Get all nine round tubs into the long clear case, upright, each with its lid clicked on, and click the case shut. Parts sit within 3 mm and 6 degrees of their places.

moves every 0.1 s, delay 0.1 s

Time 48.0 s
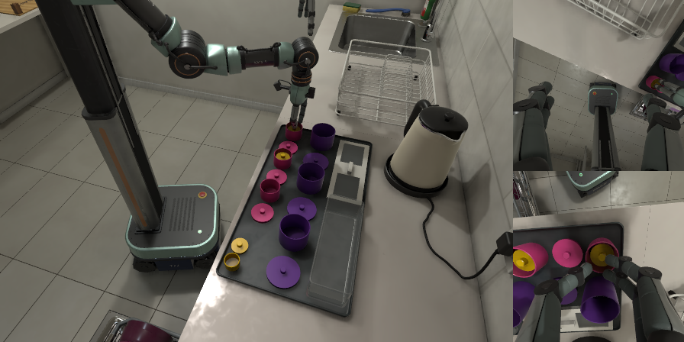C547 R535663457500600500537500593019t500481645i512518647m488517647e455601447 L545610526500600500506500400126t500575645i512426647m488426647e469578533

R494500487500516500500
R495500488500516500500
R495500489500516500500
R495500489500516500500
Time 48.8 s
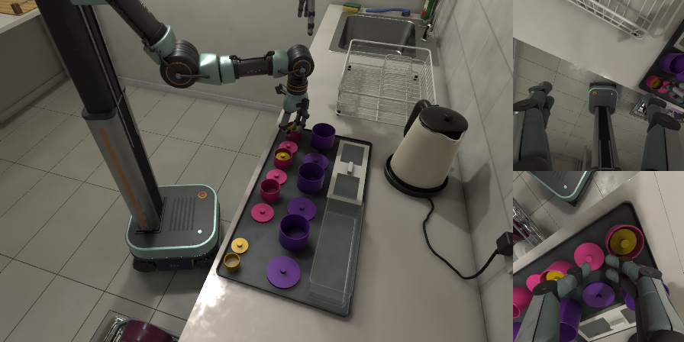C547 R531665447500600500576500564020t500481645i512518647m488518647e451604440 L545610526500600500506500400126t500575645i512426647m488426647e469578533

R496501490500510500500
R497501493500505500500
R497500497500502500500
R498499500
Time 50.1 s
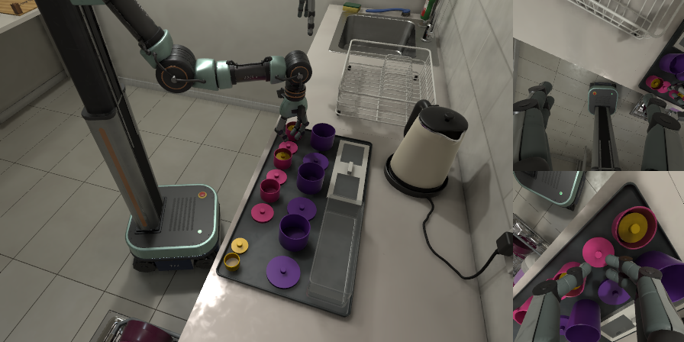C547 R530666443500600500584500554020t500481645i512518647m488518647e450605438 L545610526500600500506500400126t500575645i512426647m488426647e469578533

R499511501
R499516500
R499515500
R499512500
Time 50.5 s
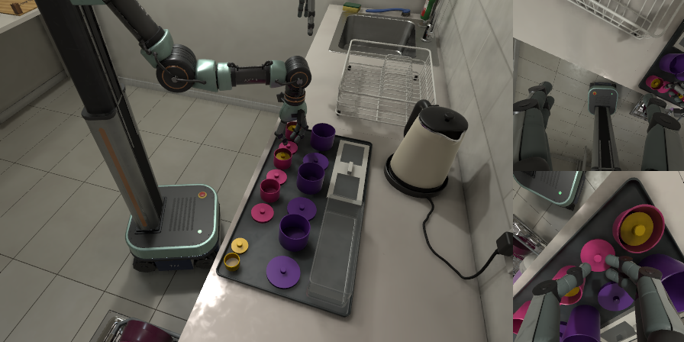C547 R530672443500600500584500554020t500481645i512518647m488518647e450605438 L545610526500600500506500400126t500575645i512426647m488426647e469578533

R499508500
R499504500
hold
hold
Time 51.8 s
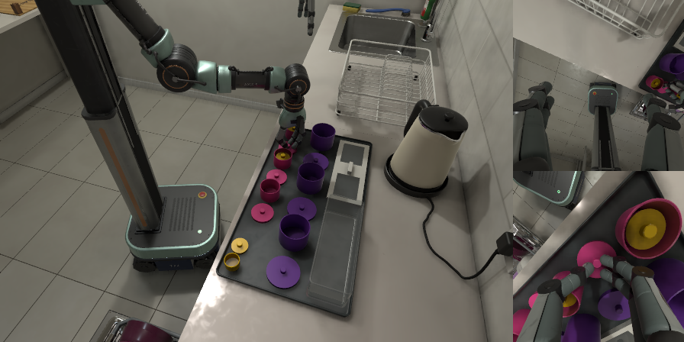C547 R530675443500600500584500554008t500484646i512509647m488508647e451605438 L544610526500600500506500400126t500575645i512426647m488426647e469578533

Rt500507498i500497499m500498499
Rt500510497i500495498m500497498
R499497501
R499493501
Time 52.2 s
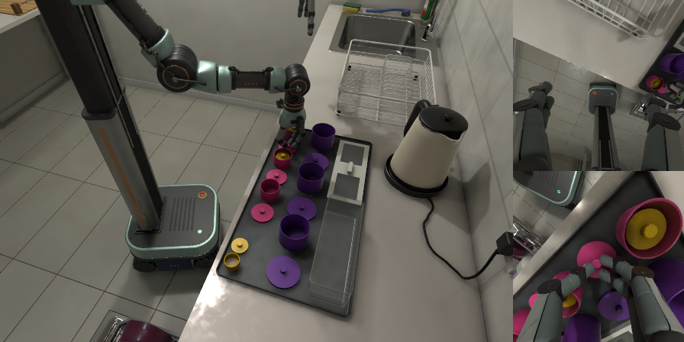C547 R529675443500600500584500554004t500487645i512510647m488505645e451605438 L544610526500600500506500400126t500575645i512426647m488426647e469578533

R499485500t500506498i500492497
R498477498t500505498
R497473494
R495472489
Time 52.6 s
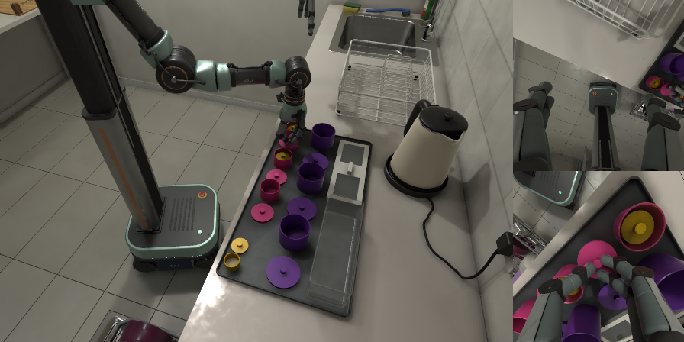C547 R529667442500600500584500554003t500487645i512511647m488504645e449605437 L545610526500600500506500400126t500575645i512426647m488426647e469578533

R492477482
R490485474
R490493473
R491499476
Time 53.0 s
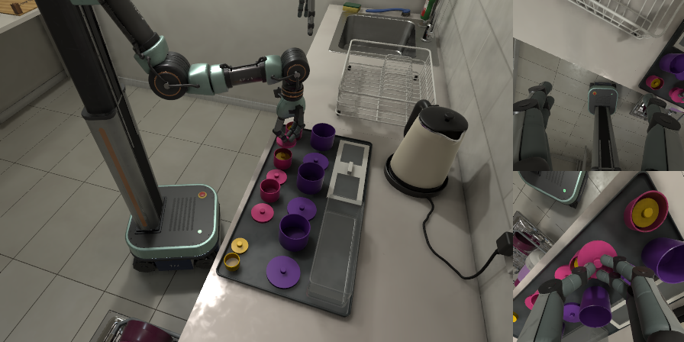C547 R526660432500600500584500554003t500487645i512511647m488504645e446607429 L544610526500600500506500400126t500575645i512426647m488426647e469578533

R493501482
R495501489
R497500495
R498499499
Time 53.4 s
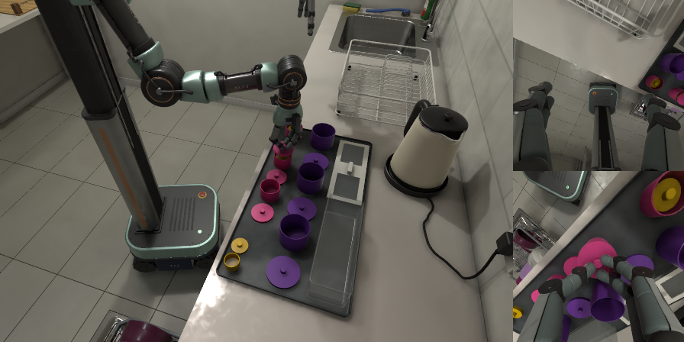C547 R524661426500600500584500554003t500487645i512511647m488504645e444607424 L545610526500600500506500400126t500575645i512426647m488426647e469578533

hold
hold
R499504500
R499509499
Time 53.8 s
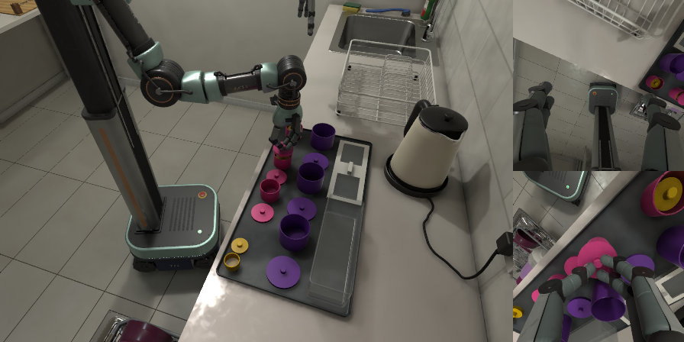C547 R524662426500600500584500554003t500487645i512511647m488504645e444607424 L545610526500600500506500400126t500575645i512426647m488426647e469577533

R499511500
R499512500
R499512501
R499511501500500499500
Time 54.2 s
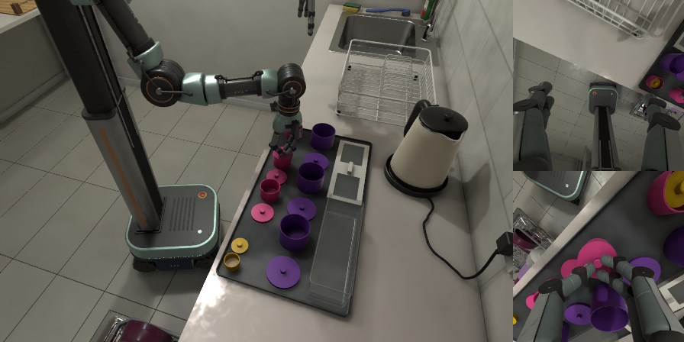C547 R524666425500600500584500554003t500487645i512510647m488504645e444607424 L544610526500600500506500400126t500575645i512426647m488426647e469577533

R498513501
R498515500
R498515500
hold
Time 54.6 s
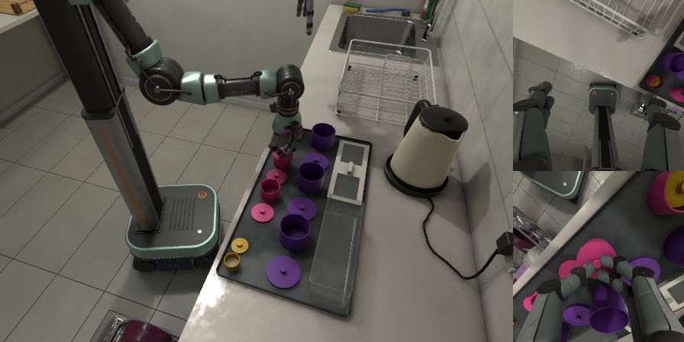C547 R524667426501600500584499554004t500486645i512510646m488504645e445606424 L544610526500600500506500400126t500575645i512426647m488426647e470577534

R498509500
R498505500
R498501500
R497499500
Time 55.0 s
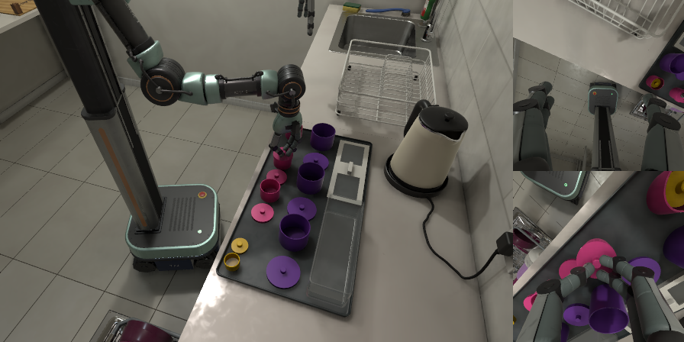C547 R524667426500600500584500554004t500486645i512509646m488504645e444607424 L545610526500600500507500400126t500575645i512426647m488426647e470577534

R497499500
R498499500
hold
hold
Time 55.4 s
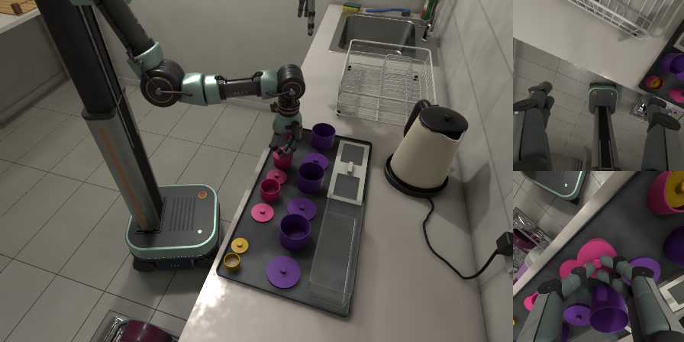C547 R524666425500600500584499554003t500487645i512510647m488504645e444607424 L544610526500600500506500400126t500575645i512426647m488426647e469578533

R499495500
R500490499
R502482497
R506475493
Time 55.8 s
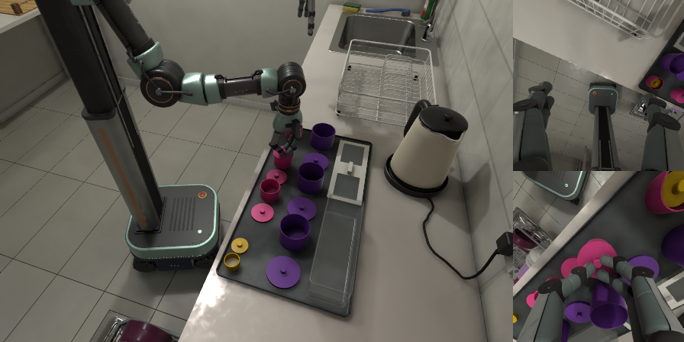C547 R525662425500600500584499554003t500487645i512510647m488504645e444607423 L545610526500600500506500400126t500575645i512426647m488426647e469577533

R510470487
R514469482
R518473478
R519481478
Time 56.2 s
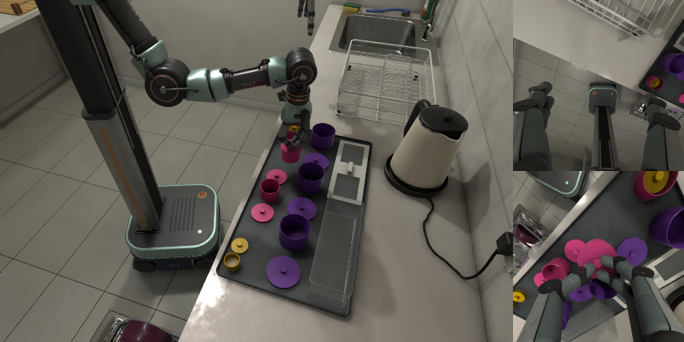C547 R531650417501600500584499554003t500487645i512510647m488504645e451602417 L544610526500600500506500400126t500575645i512426647m488426647e469578533

R520488476
R519494476
R516499479
R513501483499500500500
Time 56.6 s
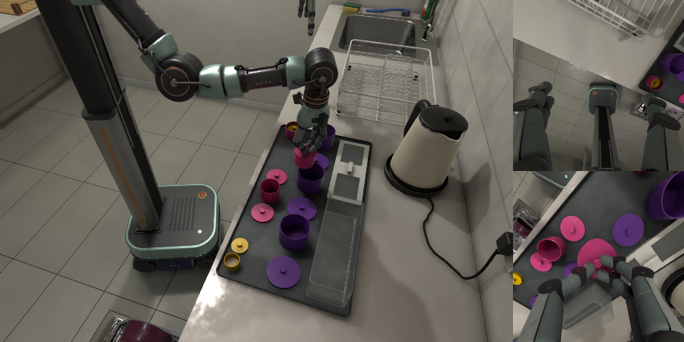C547 R540648407500600500584500554003t500487645i512510647m488504645e460595413 L545610526500600500506500400126t500575645i512426647m488426647e469578533

R509502489
R505501494
hold
hold
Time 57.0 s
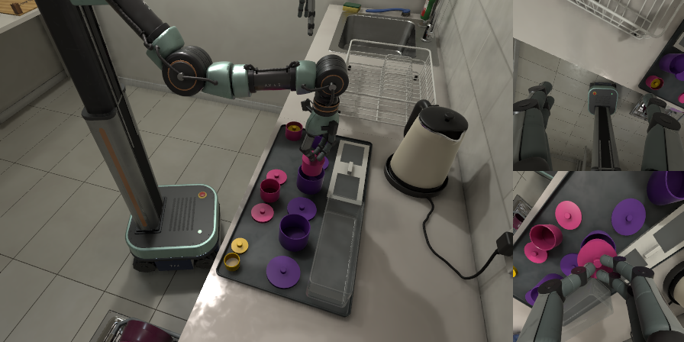C547 R543649403500600500584500554003t500487645i512510647m488504645e463592413 L545610526500600500506500400126t500575645i512426647m488426647e469578533

hold
hold
hold
R499501501
R499504500501500499500
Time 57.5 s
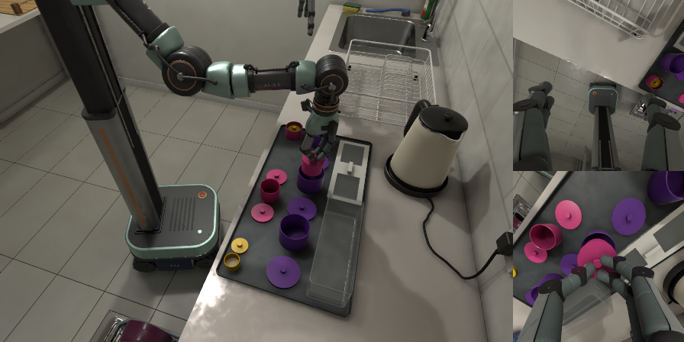C547 R543649403500600500584500554003t500487645i512510647m488504645e463592413 L545610526500600500506500400126t500575645i512426647m488426647e469578533

R499508500502500499500
R498512500503500499500
R498517501503500499500
R498519501
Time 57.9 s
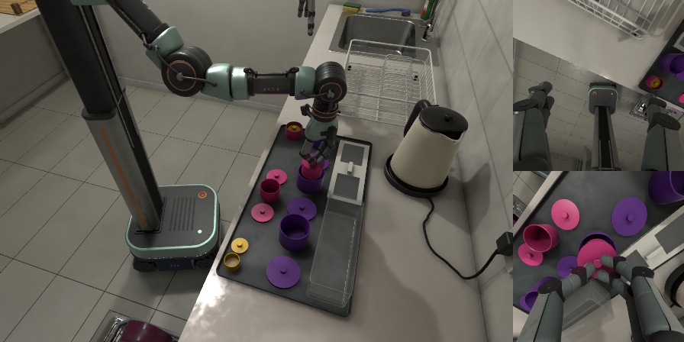C547 R543654403501600503584497554003t500487645i512510647m488504645e463592412 L545610526500600500506500400126t500575645i512426647m488426647e469578533

R499519502500500499500
R499516501
R499512501
R499509501
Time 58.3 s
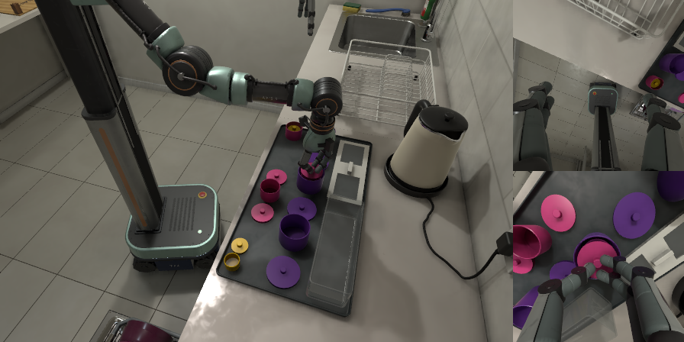C547 R543663403502600504584497554003t500487645i512510647m488504645e464592413 L545610526500600500506500400126t500575645i512426647m488426647e469578533

R498505501
R498503501
hold
Ri500491496
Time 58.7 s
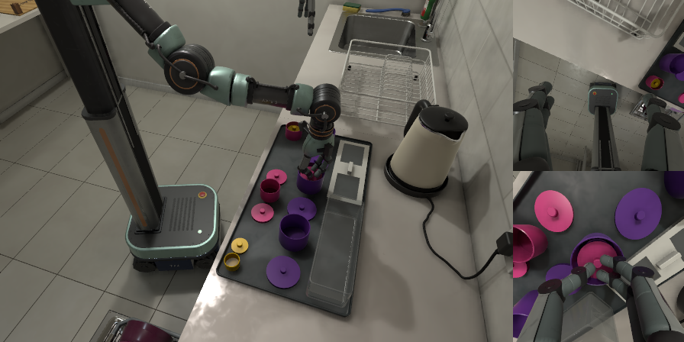C547 R543665403502600504584497554003t500487645i512510647m488504645e464592414 L545610526500600500506500400126t500575645i512426647m488426647e469578533

hold
hold
R499498501t500503499i500496498
Rt500501500i500500501
Rt500498500i500502500m500502500
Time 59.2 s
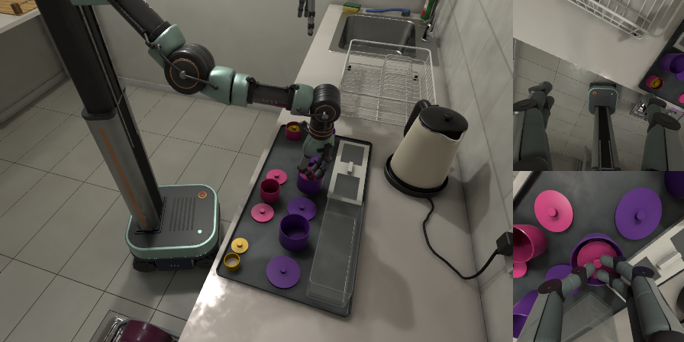C547 R543665403502600503584497554004t500487645i512511647m488504645e464592414 L545610526500600500506500400126t500575645i512426647m488426647e469578533

R498497501t500497500i500503500m500503500
R498495501t500496499i500504499m500505500
R498493501t500494500i500507500m500511501
R498487501t500497500m500511501
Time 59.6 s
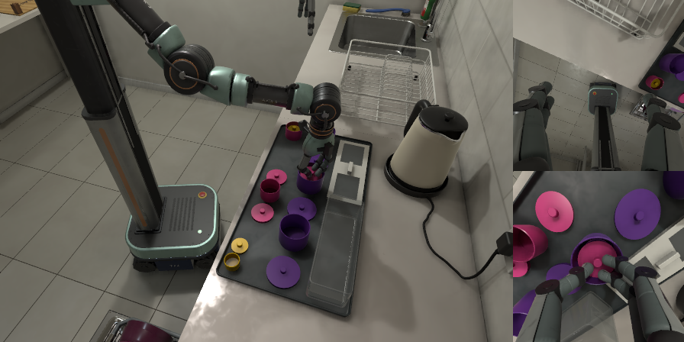C547 R543664403502600504584497554012t500483645i512515647m488508645e464592414 L545610526500600500506500400126t500575645i512426647m488426647e469578533

R498481500i500503500
R499478500m500505501
R499480501
R499486501
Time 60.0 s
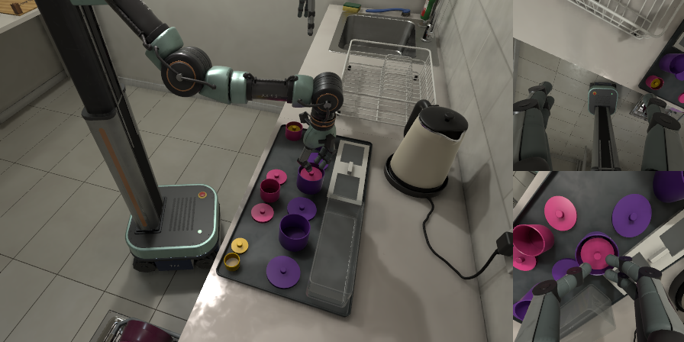C547 R543656403502600503584496554020t500481645i512518647m488517646e463592412 L544610526500600500506500400126t500575645i512426647m488426647e469578533

R498491501
Rm500501500
R499498501
hold
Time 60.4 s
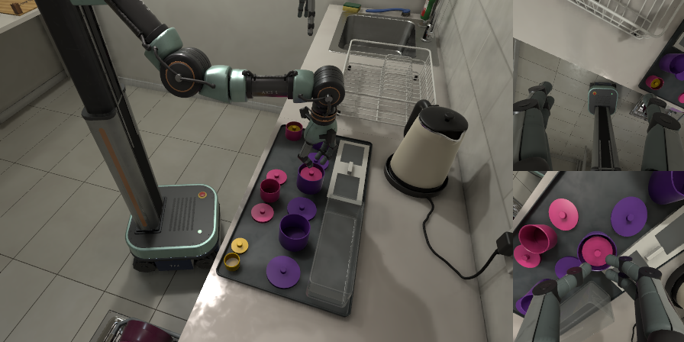C547 R543654403502600503584497554020t500481645i512518647m488518646e462592412 L545610526500600500506500400126t500575645i512426647m488426647e469578533

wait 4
R498498502
hold
hold
hold
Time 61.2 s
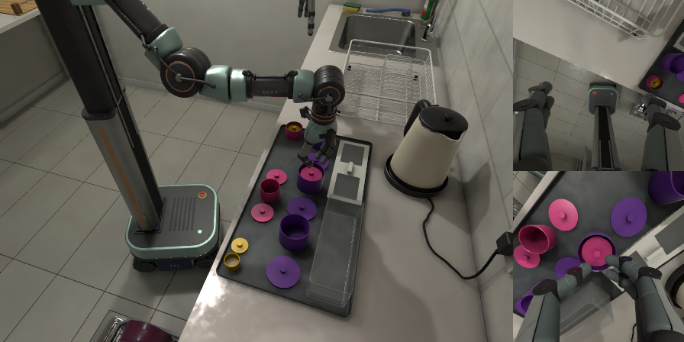C547 R543654403502600504584496554020t500481645i512518647m488518646e462592412 L545610526500600500506500400126t500575645i512426647m488426647e469578533

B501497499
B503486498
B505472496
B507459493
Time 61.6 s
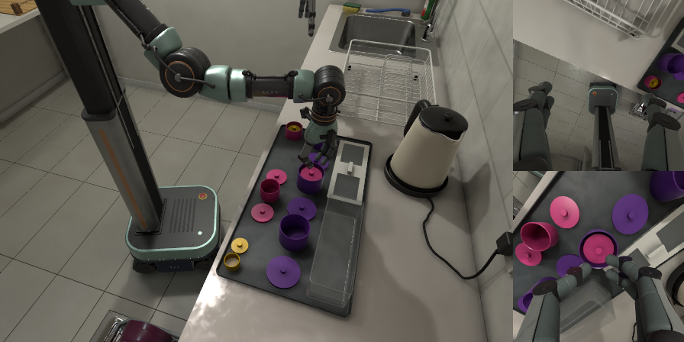C547 R544653398502600503585497553020t500481645i512518647m488518646e463592406 L546610521500600499506499400126t500575645i512426647m488426647e471578527

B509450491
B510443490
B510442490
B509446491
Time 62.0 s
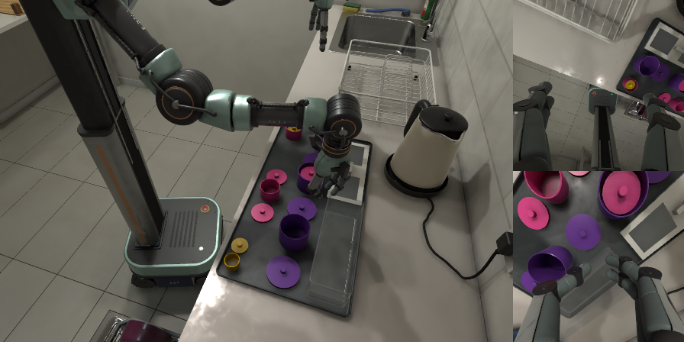C547 R547654367502600504586497550020t500481645i512518647m488518646e466592380 L553610490500600500503500400126t500575645i512426647m488426647e478577501

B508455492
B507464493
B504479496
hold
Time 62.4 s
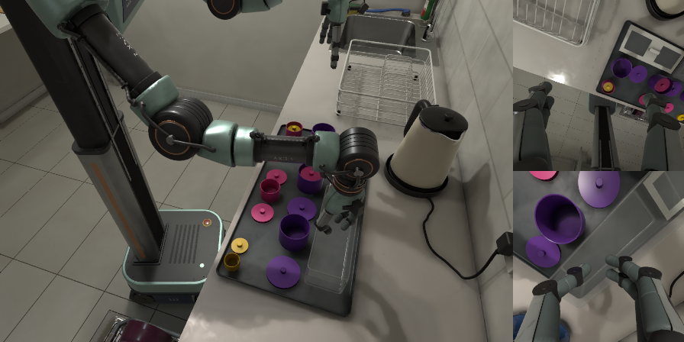C547 R548654348502600504587496549020t500481645i512518647m488518646e468593363 L557610470500600501501501400126t500575645i512426647m488426647e482578484

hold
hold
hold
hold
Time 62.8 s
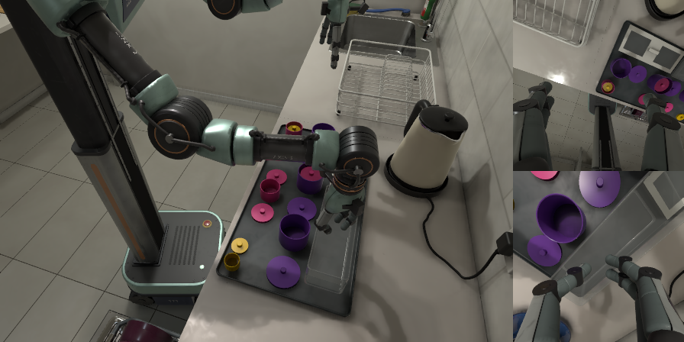C547 R548653351502600503587497549020t500481645i512518647m488518646e468593363 L556610473500600500501500400126t500575645i512426647m488426647e482578484

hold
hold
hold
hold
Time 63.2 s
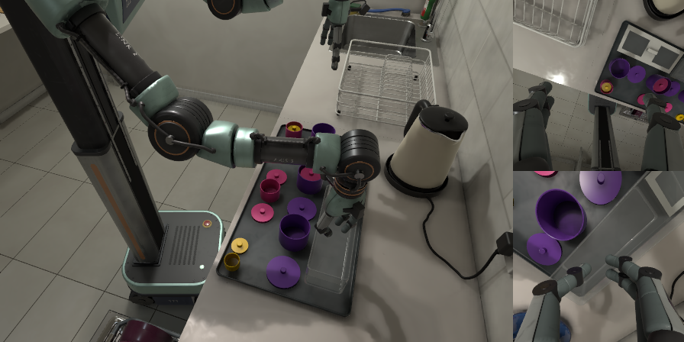C547 R548654348502600504587496549020t500481645i512518647m488518646e468592362 L557610471500600500501500400126t500575645i512426647m488426647e482578483

hold
R494498502498500501500 L498499502
R489498501496500502500
R481499501497501501500
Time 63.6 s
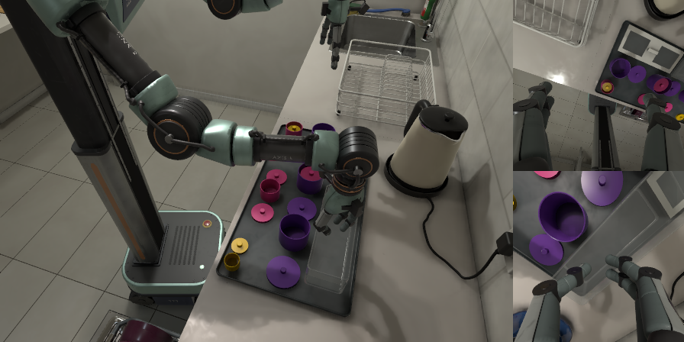C547 R546654349501600500587499549020t500481645i512518647m488518646e467594363 L556610472500600500501500400126t500575645i512426647m488426647e482578483

R472501501
R461503501500502500500
R455505503500503500500
R451507503500504501500
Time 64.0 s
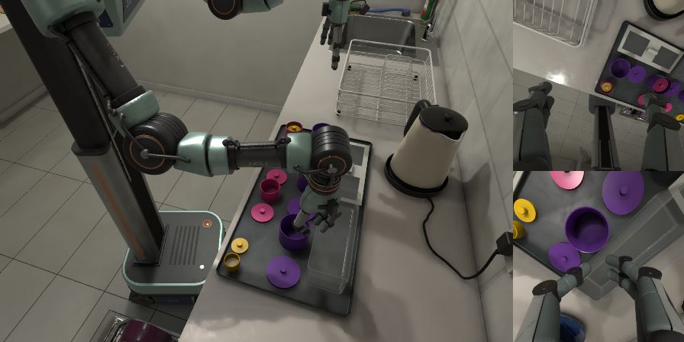C547 R531656350501600499589500546020t500481645i512518647m488518646e450601358 L556610471500600500501500400126t500575645i512426647m488426647e482578483

R450509502501504501500
R450511502501503500500
R451512503500503500500
R456511503500503500500
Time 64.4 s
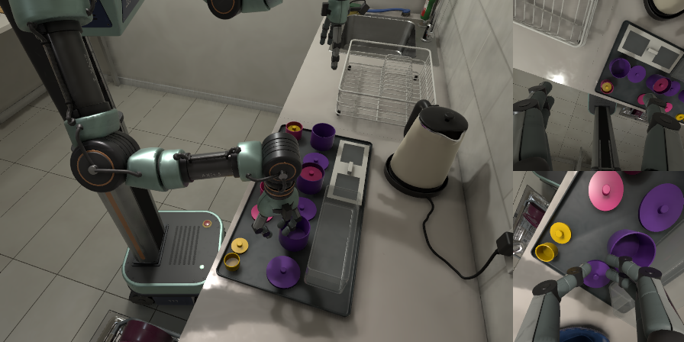C547 R509660350501600499591500541020t500481645i512518647m488518646e429603350 L556610471500600500501500400126t500575645i512426647m488426647e482577483

R461510503500503500500
R468509502
R475507501
R484504501
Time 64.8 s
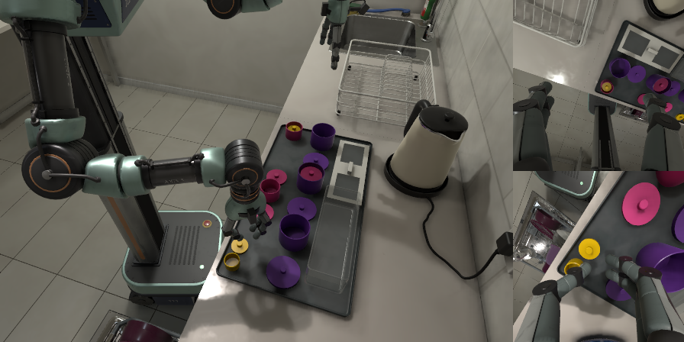C547 R495665351501600499592500539020t500481645i512518647m488518646e415601345 L556610471500600500501500400126t500575645i512426647m488426647e482577484

R490502501501501501500
R495500501
R497499501500500500500
hold
